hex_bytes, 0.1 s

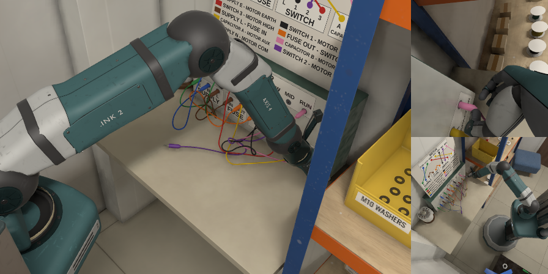R 289 829 774, 19 59 79, 56 59 -58, 11, tips 18 28 106, 18 65 108, 7 44 74. Base. Camera 1717, 1 70 72, 100 -1 0

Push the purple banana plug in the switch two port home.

7827BD7757F381180BE1D800800800800800800800800800800800800
